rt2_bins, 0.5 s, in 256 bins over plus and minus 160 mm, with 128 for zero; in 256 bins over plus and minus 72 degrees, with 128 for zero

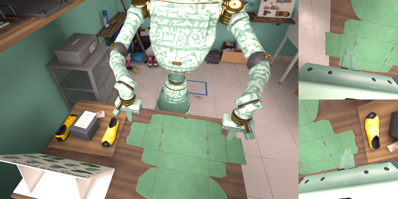R 571 -165 188, 0 0 -100, 0 -100 0, 0. L 575 293 193, 1 0 -100, 0 -100 0, 0. Base. Camera 1064 61 838, -69 -18 -70, -24 97 -1

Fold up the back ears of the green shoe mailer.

0 128 128 128 128 128 128 255 128 128 128 128 128 128 255 156 143 131
